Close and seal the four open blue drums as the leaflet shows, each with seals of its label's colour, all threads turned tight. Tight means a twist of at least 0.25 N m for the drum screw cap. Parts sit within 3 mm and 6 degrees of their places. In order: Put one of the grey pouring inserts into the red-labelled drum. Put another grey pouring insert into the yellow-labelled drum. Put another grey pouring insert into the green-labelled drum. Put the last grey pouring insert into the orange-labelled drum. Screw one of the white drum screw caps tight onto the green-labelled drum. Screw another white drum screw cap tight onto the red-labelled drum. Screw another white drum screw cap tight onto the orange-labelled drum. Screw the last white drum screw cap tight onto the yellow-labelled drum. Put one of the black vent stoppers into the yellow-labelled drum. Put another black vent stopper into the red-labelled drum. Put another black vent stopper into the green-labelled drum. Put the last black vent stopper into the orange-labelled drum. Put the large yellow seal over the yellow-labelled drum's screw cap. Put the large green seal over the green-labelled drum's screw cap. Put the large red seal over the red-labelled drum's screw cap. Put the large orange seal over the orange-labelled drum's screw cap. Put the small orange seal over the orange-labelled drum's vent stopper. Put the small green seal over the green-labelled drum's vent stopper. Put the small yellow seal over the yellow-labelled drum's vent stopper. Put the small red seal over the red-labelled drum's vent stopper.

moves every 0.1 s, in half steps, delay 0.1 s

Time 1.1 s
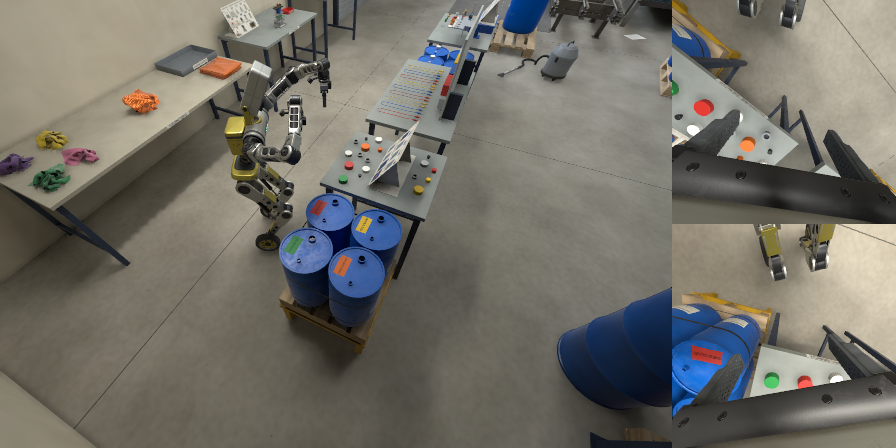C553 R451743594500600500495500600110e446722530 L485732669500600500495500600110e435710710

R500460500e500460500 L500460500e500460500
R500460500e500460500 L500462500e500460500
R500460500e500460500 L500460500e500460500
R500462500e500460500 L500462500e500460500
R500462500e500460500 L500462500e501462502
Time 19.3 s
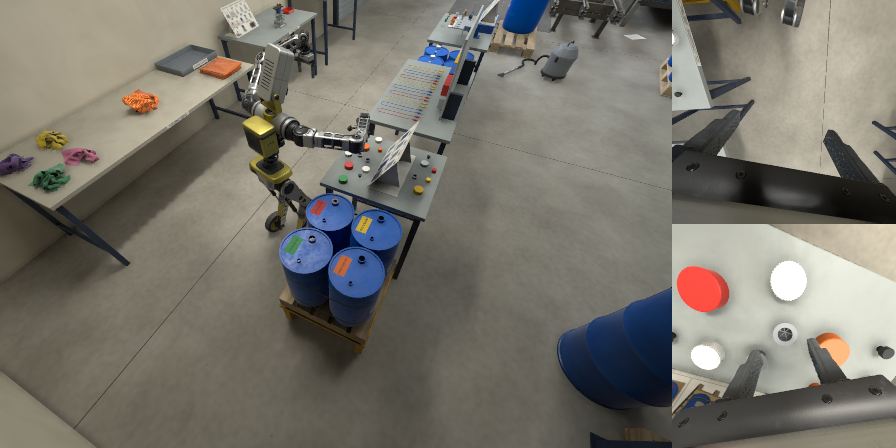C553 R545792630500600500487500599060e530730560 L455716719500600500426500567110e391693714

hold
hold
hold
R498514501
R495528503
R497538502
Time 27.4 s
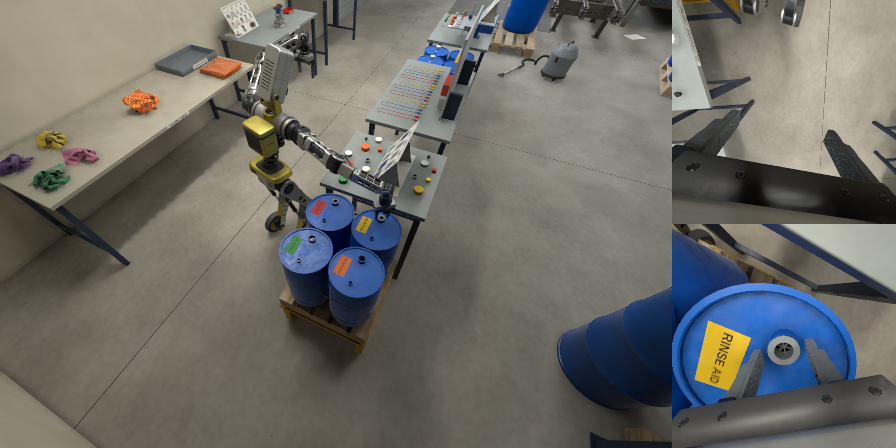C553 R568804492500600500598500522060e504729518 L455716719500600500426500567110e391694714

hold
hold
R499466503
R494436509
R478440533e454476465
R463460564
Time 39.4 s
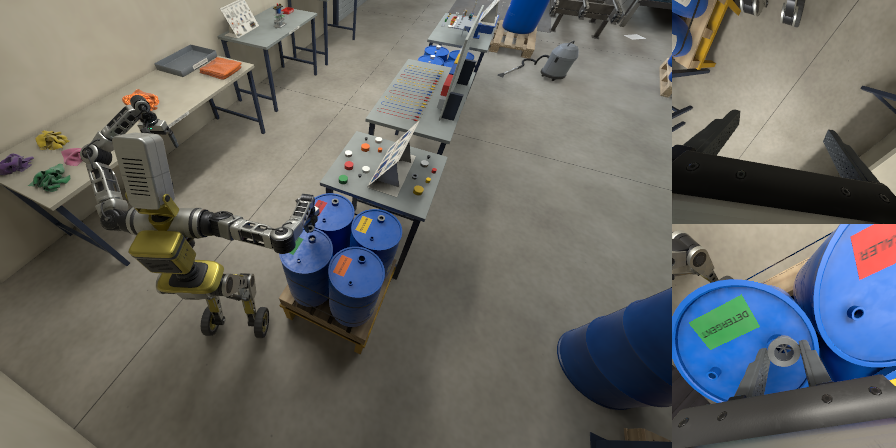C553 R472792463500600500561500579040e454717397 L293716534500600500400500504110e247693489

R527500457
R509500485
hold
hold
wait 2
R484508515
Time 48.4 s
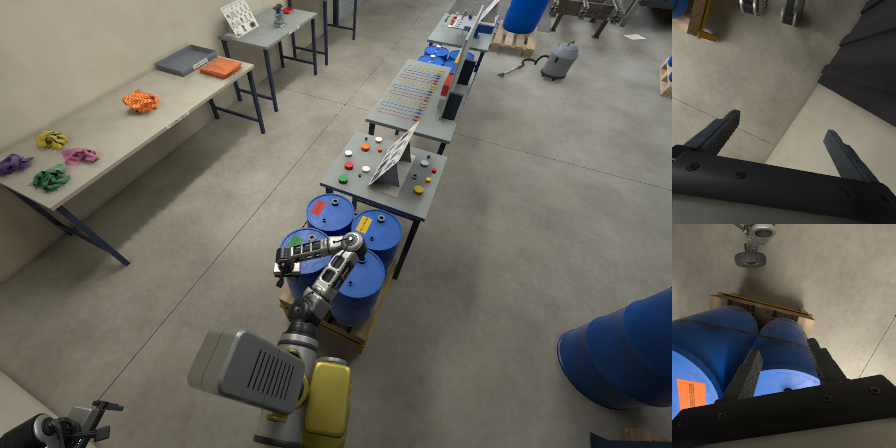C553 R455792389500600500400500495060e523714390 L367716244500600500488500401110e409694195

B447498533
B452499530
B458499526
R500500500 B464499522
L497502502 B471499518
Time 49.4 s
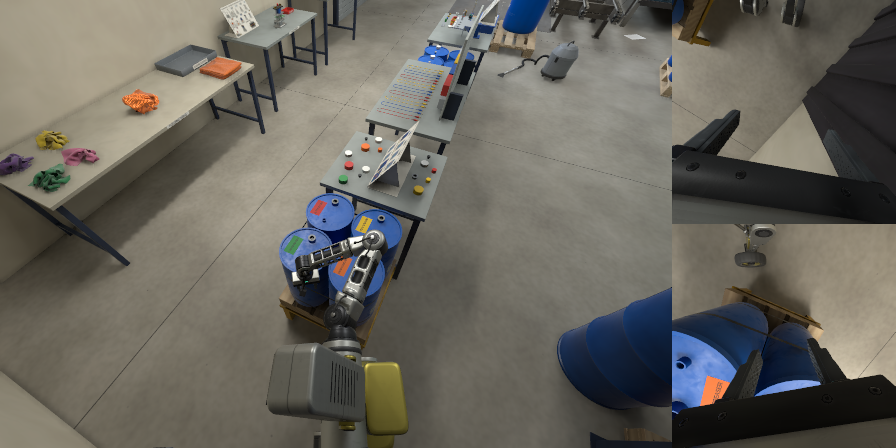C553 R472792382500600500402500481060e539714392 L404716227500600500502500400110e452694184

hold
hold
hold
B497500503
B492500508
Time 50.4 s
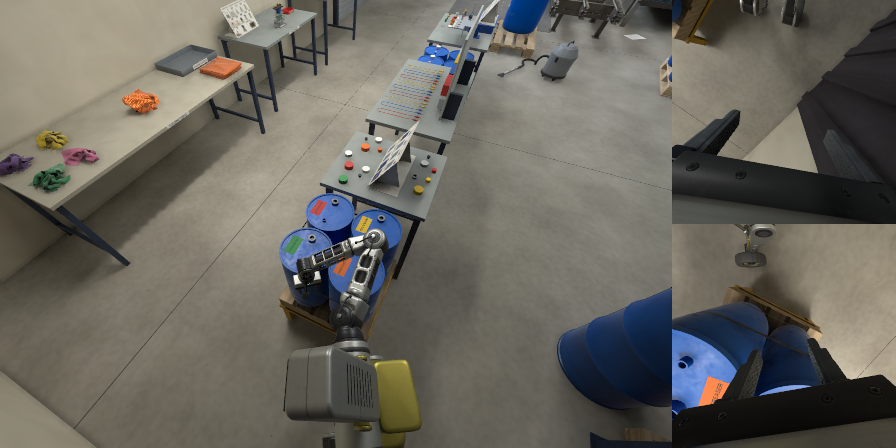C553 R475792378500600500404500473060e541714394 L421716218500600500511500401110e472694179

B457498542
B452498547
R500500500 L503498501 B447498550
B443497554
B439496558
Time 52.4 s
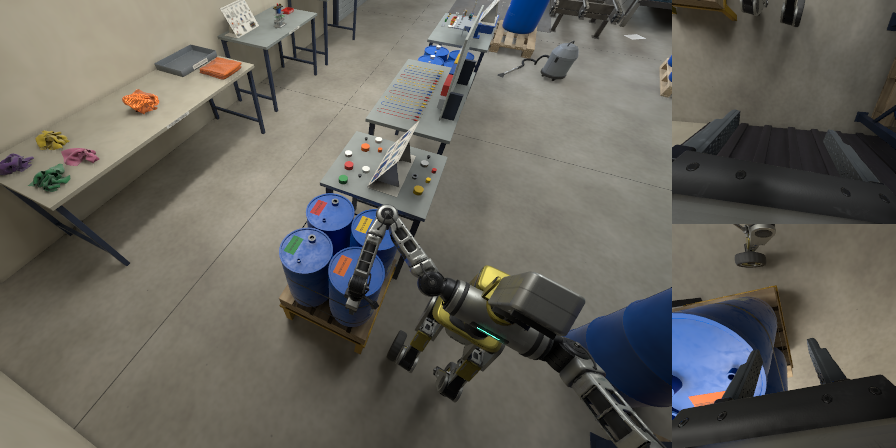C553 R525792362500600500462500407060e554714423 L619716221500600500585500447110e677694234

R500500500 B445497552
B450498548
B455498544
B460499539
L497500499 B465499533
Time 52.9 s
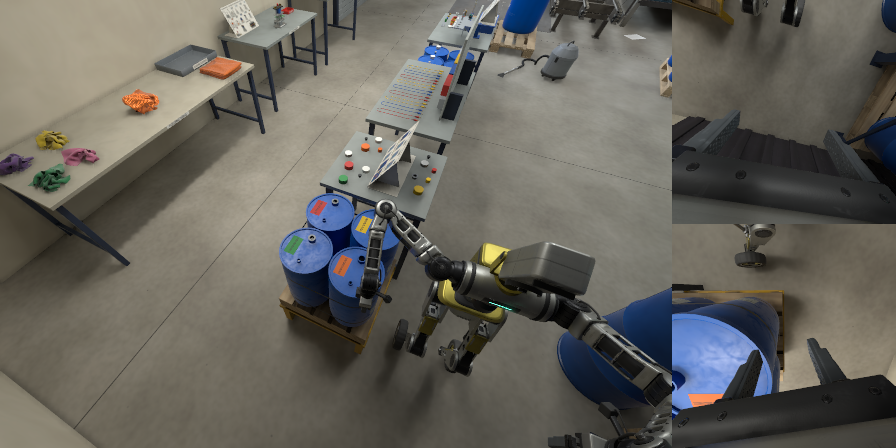C553 R537792364500600500481500402060e552714431 L656716244500600500594500465110e714694273

B471499527
B476500522
B482500517
R499500503 L499500498 B489500511
B495500505
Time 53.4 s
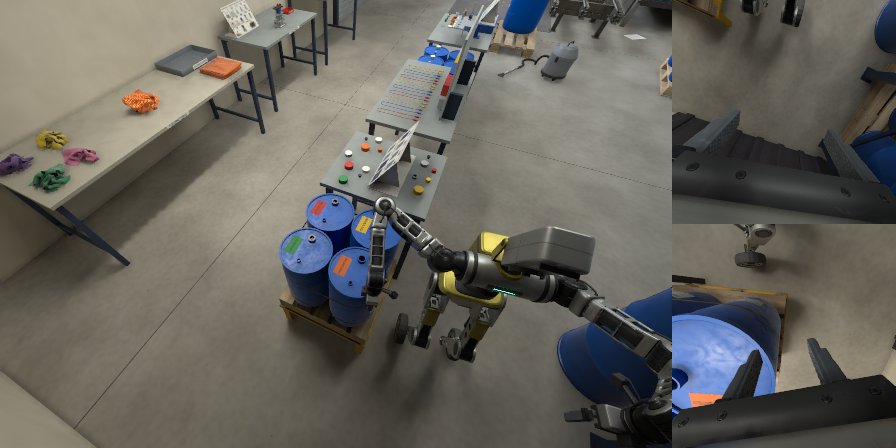C553 R541792367500600500489500401060e552714434 L669716256500600500596500472110e724694289

hold
hold
hold
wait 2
B495500497
B488500494
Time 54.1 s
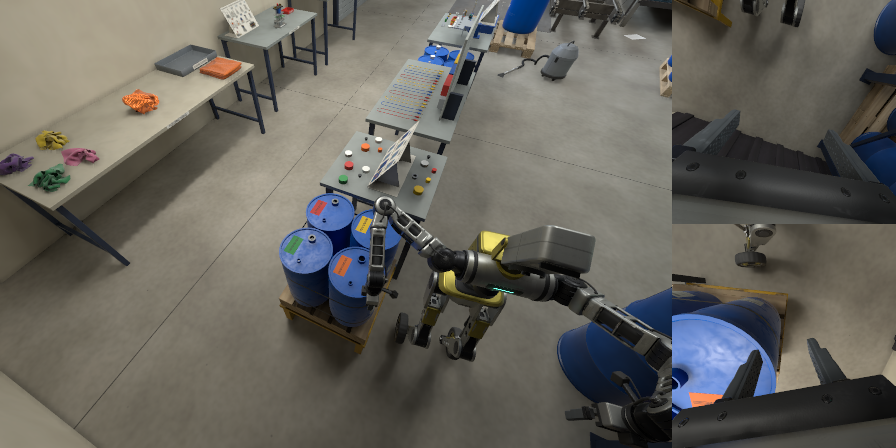C553 R541792367500600500489500401060e552713435 L669716256500600500596500472110e724694290

B480500490
B472500486
B466501482
B460501479
B454501477
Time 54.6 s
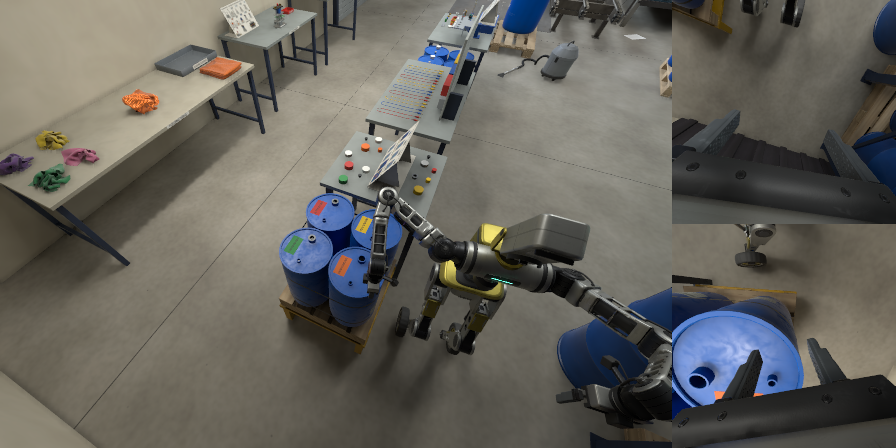C553 R545792386500600500484500401060e560713456 L667716269500600500595500468110e724694301

B449501474
R499500503 L499498503 B444501471
B439502469
B436502467
B433502465
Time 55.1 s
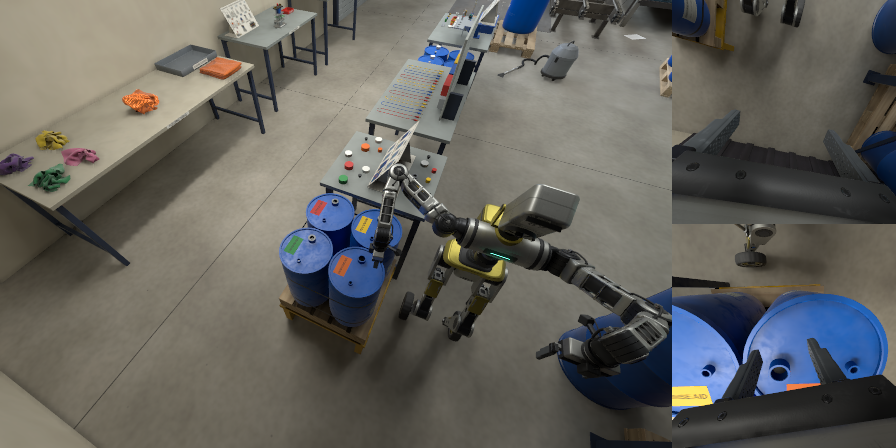C553 R556792426500600500474500404060e580713496 L665716297500600500591500458110e725694324

B430502464
B428503463
B428503462
B428503462
B428502463
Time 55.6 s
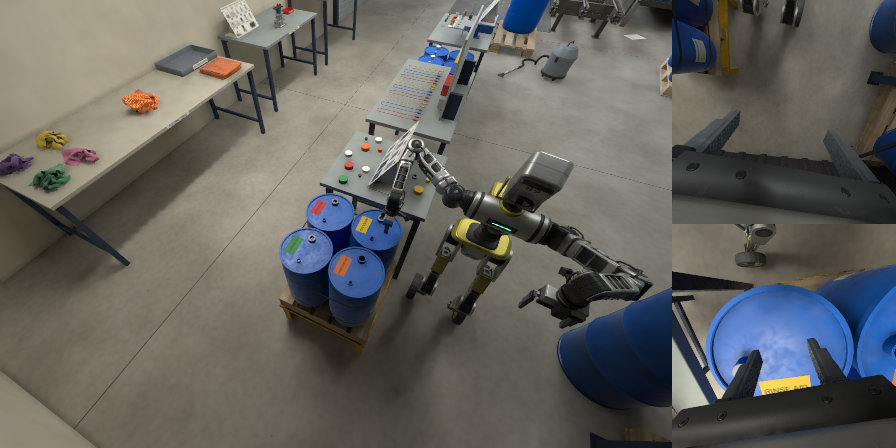C553 R576792477500600499460500408060e610713542 L667716333500600500584500446110e730694352

B429502464
L500500500 B431502464
B434502466
B437502468
B441502470
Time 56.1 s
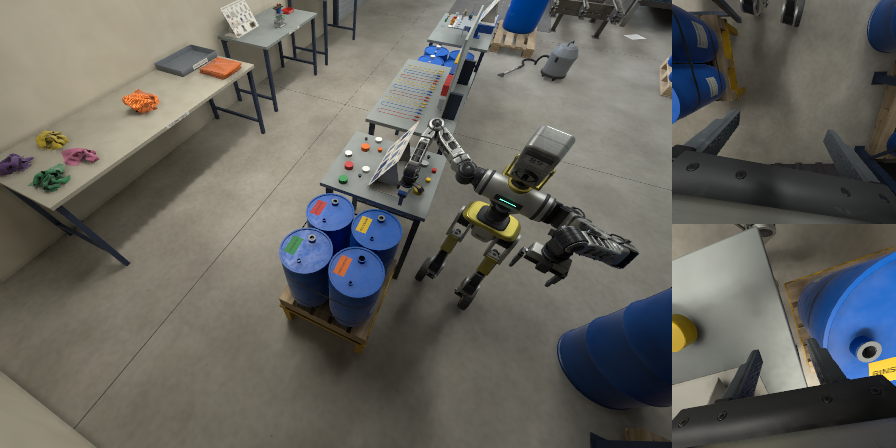C553 R603792522500600499449500414060e644713582 L673716368500600500576500435110e738694378

B446502471
B451501474
B457501478
B463500481
B469500484
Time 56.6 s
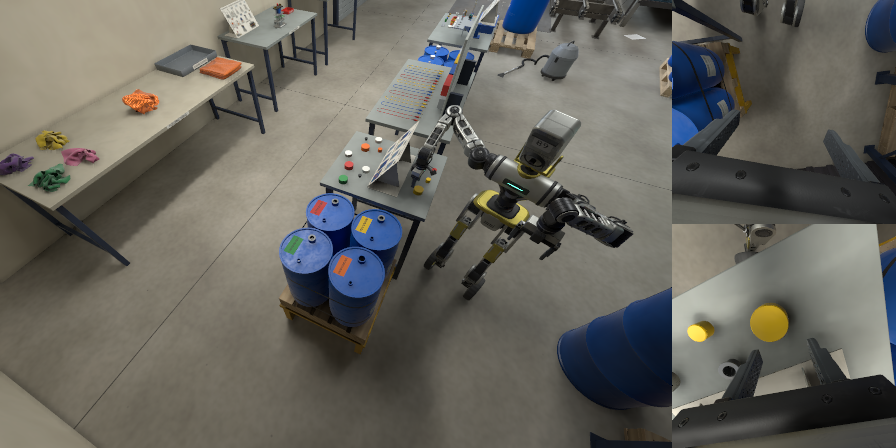C553 R625792553500600499440499420060e671713607 L680716393500600500569500428110e745694395

R499500498 L501502497 B476500487
B483500491
B490500495
hold
hold
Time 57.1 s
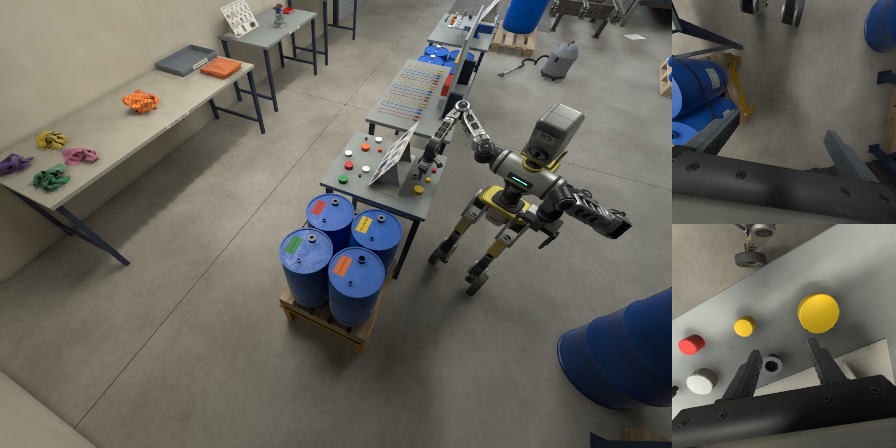C553 R635792564500600499438500422060e680713615 L684716402500600500567500425110e748694400

L499500498
hold
hold
R491500527500492500500 L500500500
R482500557500482500500
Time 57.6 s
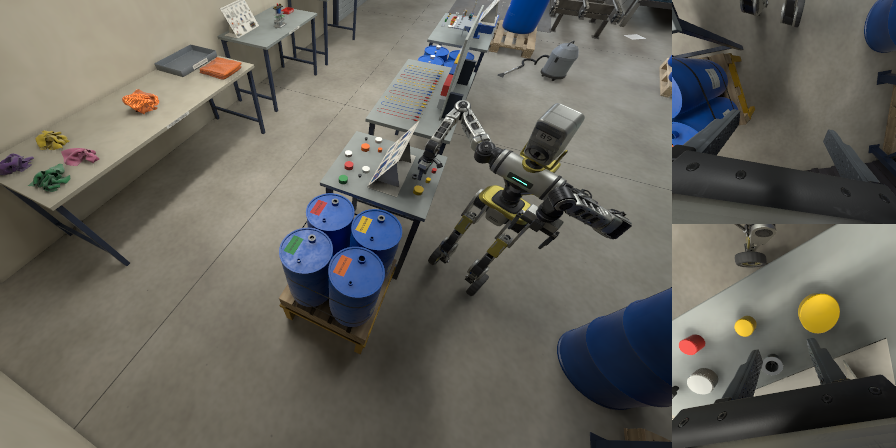C553 R634792564500600499438500421060e681713615 L684716401500600500567500425110e748694400

R477500572500478500500
R478498566500478500500
R487500542
R495500515
hold
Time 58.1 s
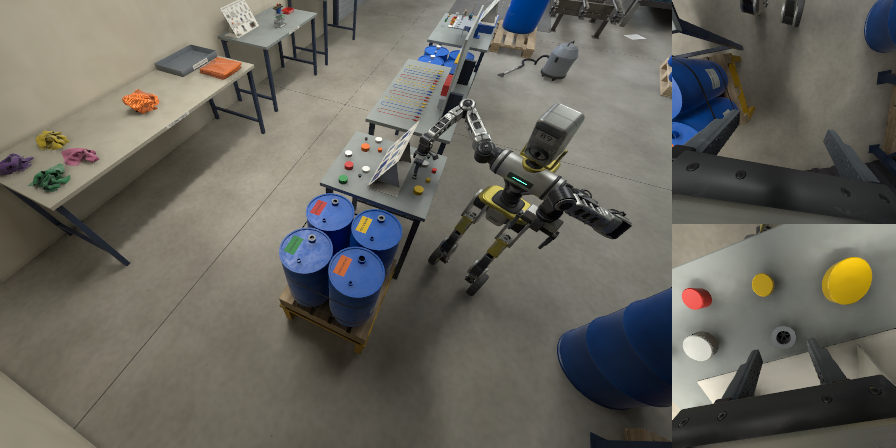C553 R630792578500600499451500413060e686711615 L684716401500600500567500425110e748694400

hold
hold
hold
R499500498
hold
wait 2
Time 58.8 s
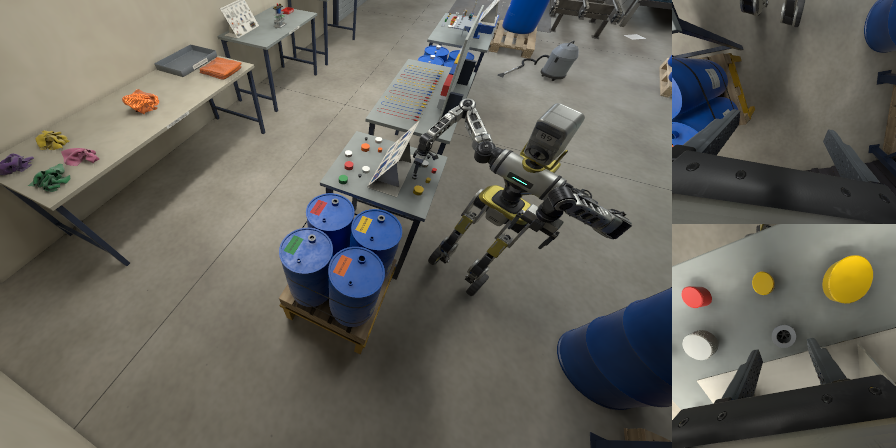C553 R629792578500600500451500413060e686711615 L684716401500600500567500425110e748694400

R500514500500494500500
R500528500500490500500e487508499
R500538500503488501500e487512501
R498540501501488502500
R500538500
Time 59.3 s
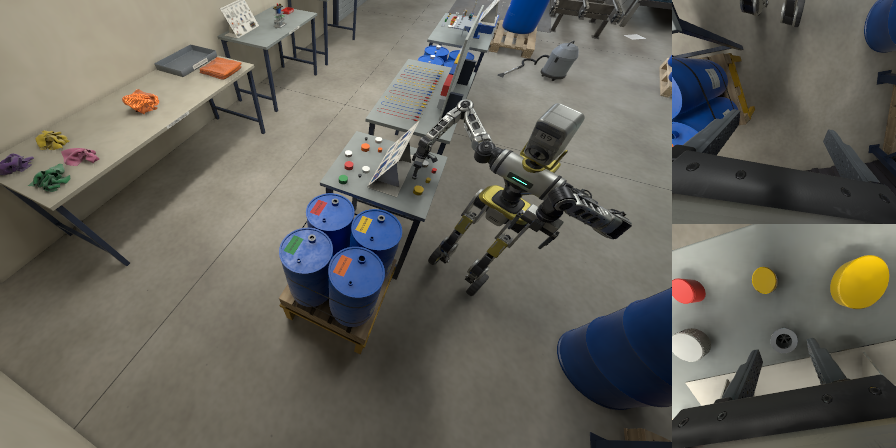C553 R629799578500600500458500409060e683713615 L684716401500600500567500425110e748694400

R500534500
R500526500
R500516500
hold
R500502500
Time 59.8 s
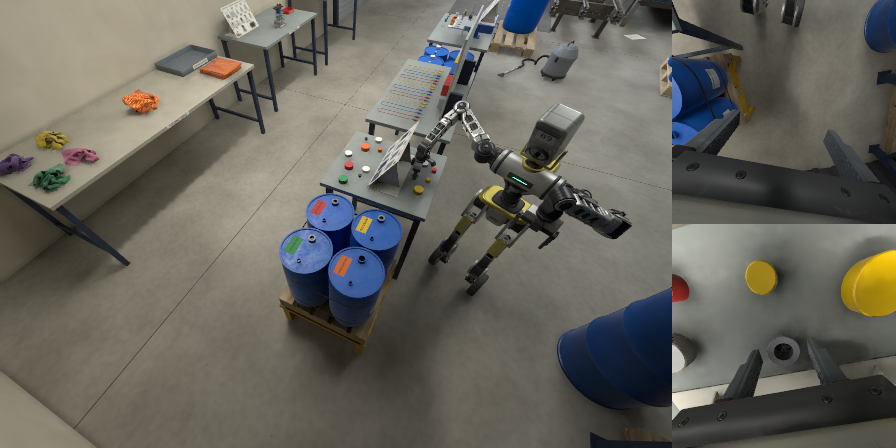C553 R629805578500600500459500409060e680714615 L684716401500600500567500425110e748694400

hold
hold
R500500500500500500467
hold
hold
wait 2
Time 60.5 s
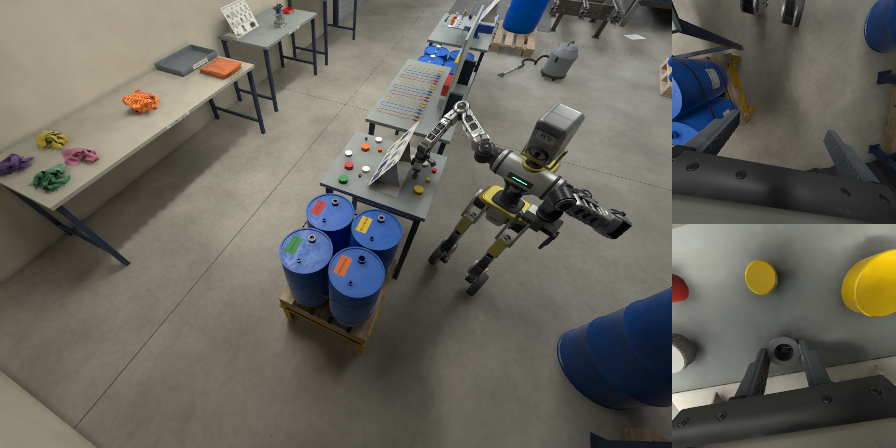C553 R629805578500600500459500409039e680714615 L684716401500600500567500425110e748694400

hold
R500476500
R501450497
R501438483
R498442463e500502500
R494464439e472514497
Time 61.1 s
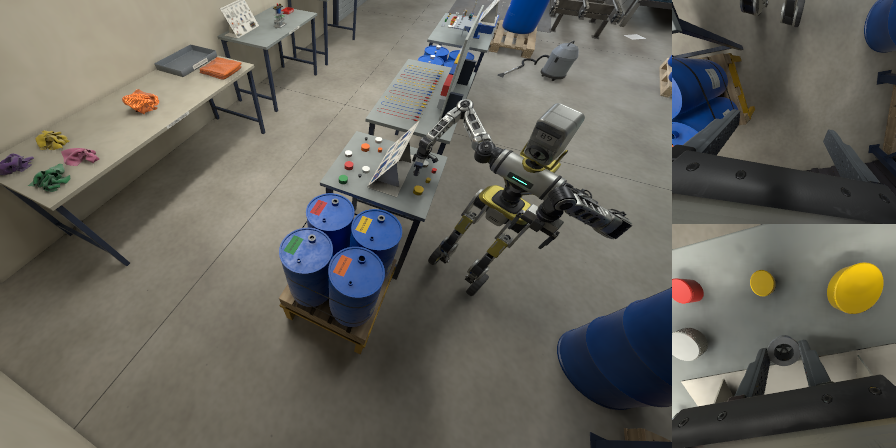C553 R629795576499600500459500409039e683712615 L684716401500600500567500425110e748694400

R495488422
R494500425500498500500
R496500438
R498500463
R499500487
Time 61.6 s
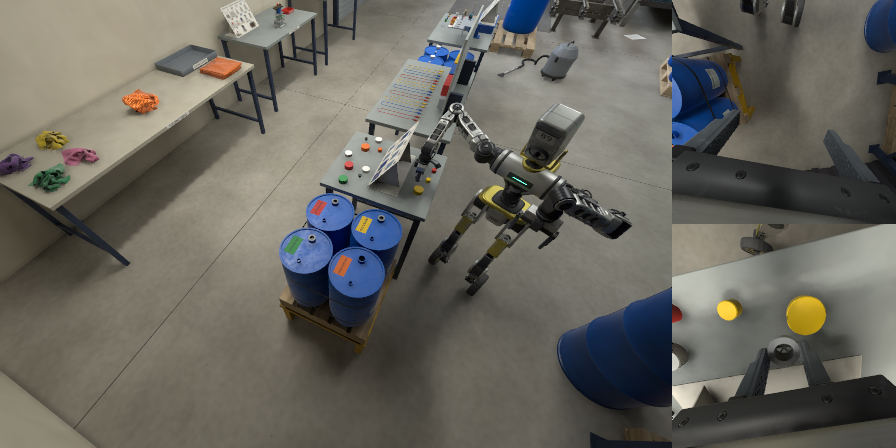C553 R628792558500600501459500409039e670717612 L684716401500600500567500425110e748694400

hold
R500500500
B501500501
B507500506
B519500514
B532501525
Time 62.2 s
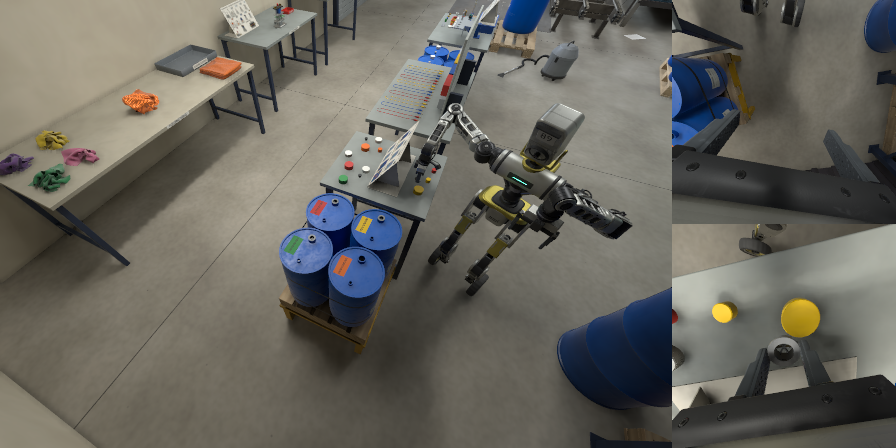C553 R626792555499600500460500408039e666717609 L684716400500600500567500426110e748694398

L497504495 B544501534
B554502542
R499500498 L501500497 B560502547
B563503549
R501500497 B563503549
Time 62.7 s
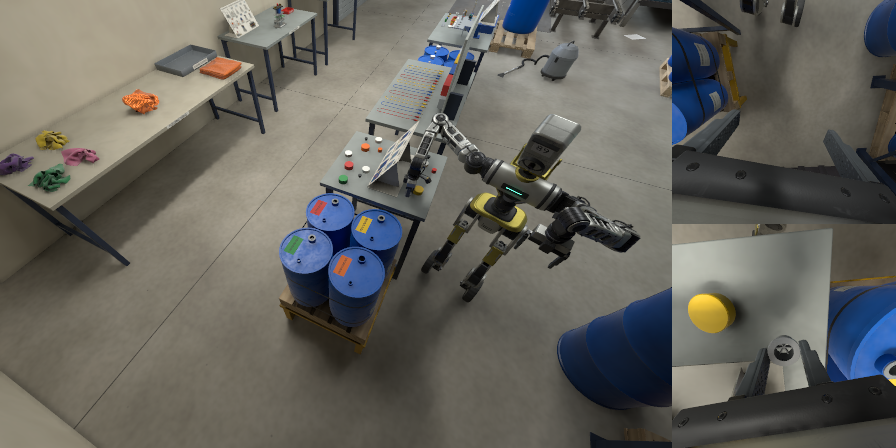C553 R605792523500600500472500404039e639717583 L682716376500600500576500435110e746694383

B560503547
B554502543
B545502536
B534501527
B522501517
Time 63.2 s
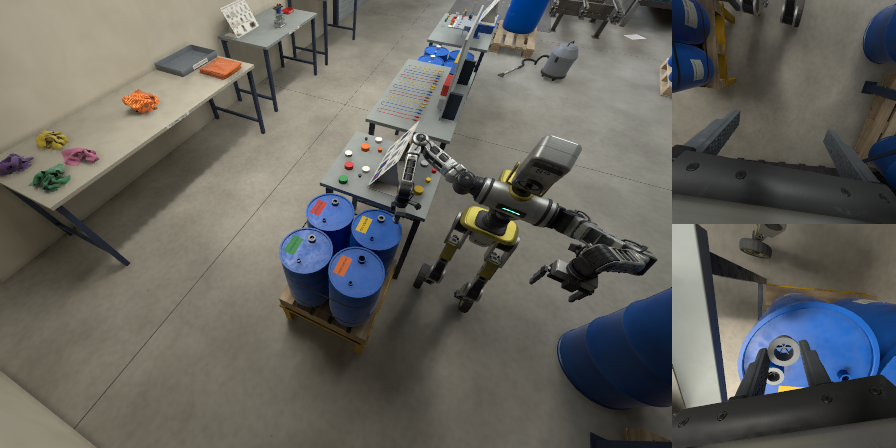C553 R582792474500600501490501401039e604717537 L684716343500600500586500450110e746694361

R502498506 L499498506 B509500507
hold
R500500504 L500498504
hold
hold
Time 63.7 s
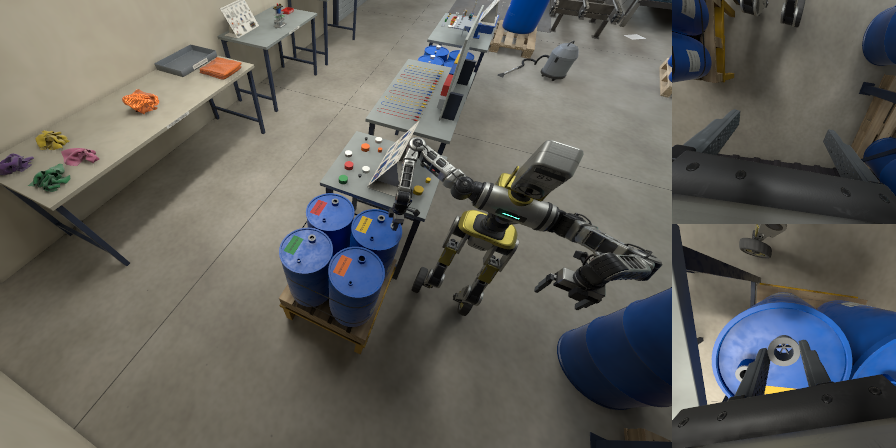C553 R581792469499600500492500400039e603717535 L685716340500600500587500452110e746694360

hold
hold
R474500479
R446500454
R428502440
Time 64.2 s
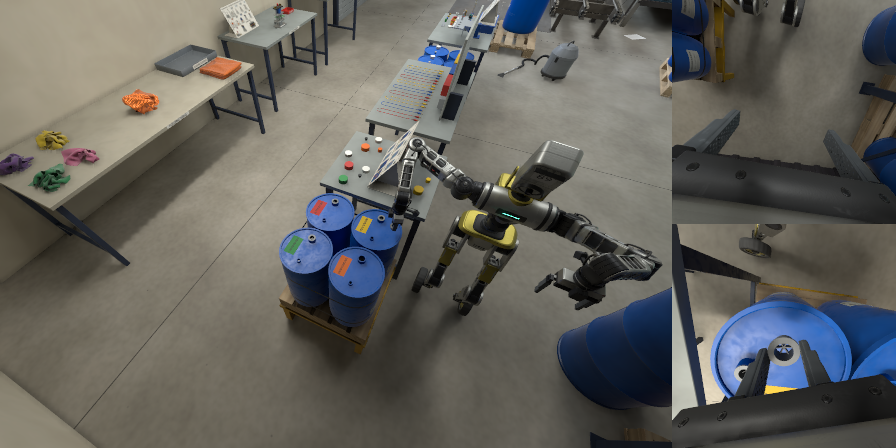C553 R577792466500600500492500400039e598719531 L685716340500600500587500452110e746694360

R422500434
R419498431
R417500430
R417500430
R417500430498502501500
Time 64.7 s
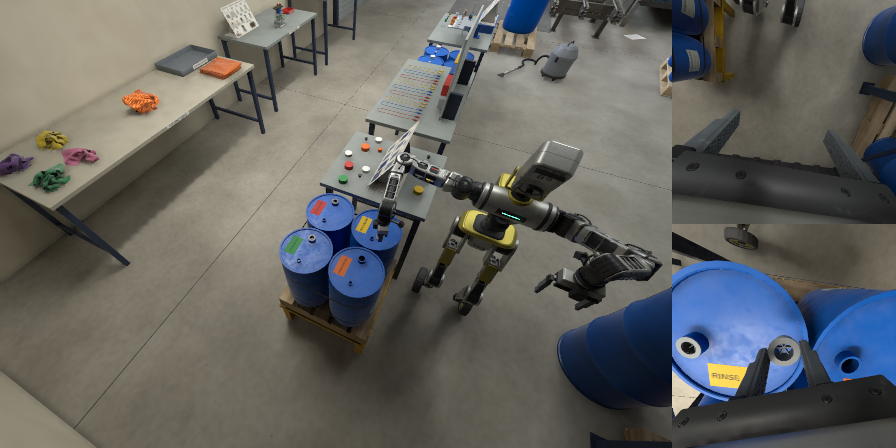C553 R555792448500600500492500400039e583730511 L685716340500600500587500452110e746694360

R417500430
R418500432
R423498436e479522402
R434498445e486508412
R461498468e492506443
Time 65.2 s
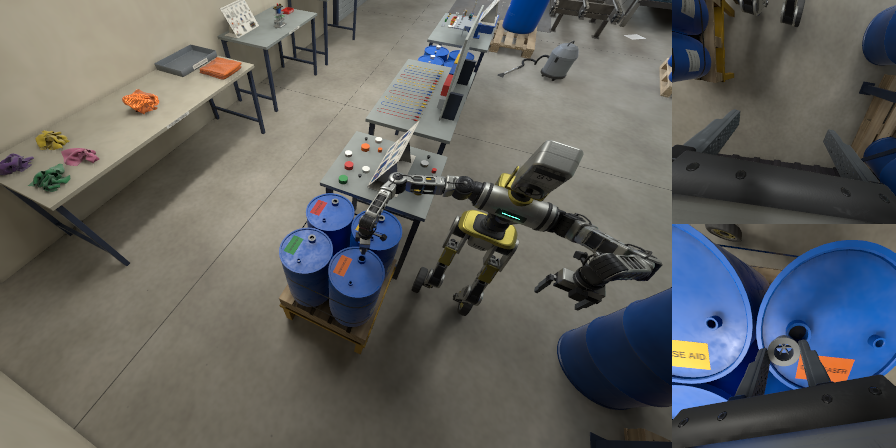C553 R536792432501600500491500400039e577737491 L685716340500600500587500452110e746693360

R484498489e499502484
hold
hold
R521506499
R538514499502500499500
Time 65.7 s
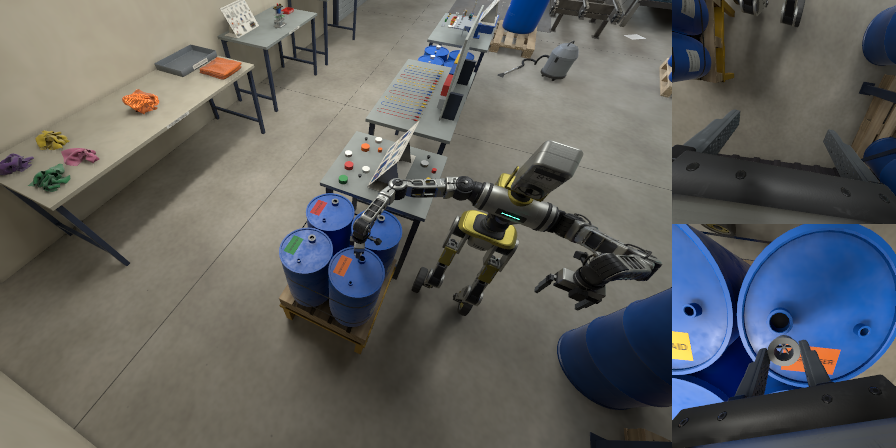C553 R531792428500600500491500400039e576737485 L685716340500600500587500452110e746694360

R532524501
R514530500
R503530501
R500528500
R500526500
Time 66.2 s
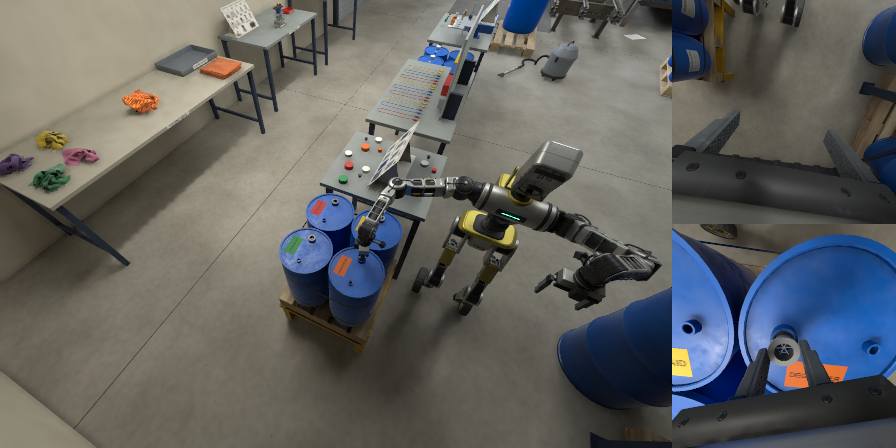C553 R537798428500600500491500400039e577739487 L685716340500600500587500452110e746694360

R500524500
R500520500
R500514500
hold
hold
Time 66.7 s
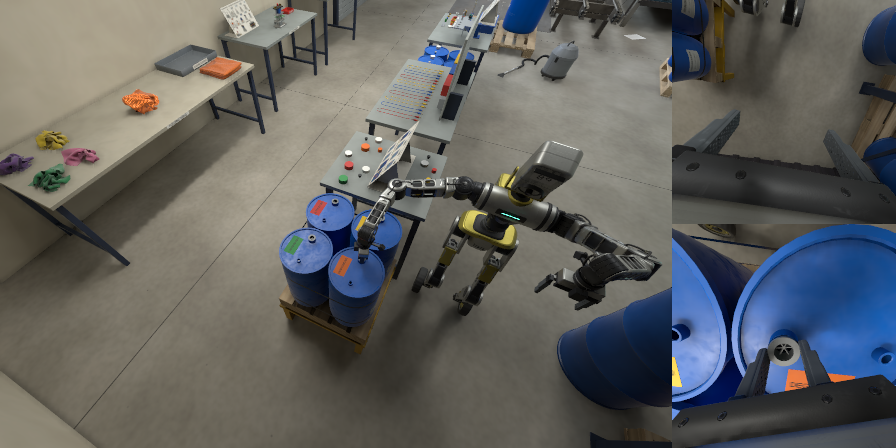C553 R537804428500600500491500400039e577740487 L685716340500600500587500452110e746694360

hold
R500502500500500500521
hold
hold
hold
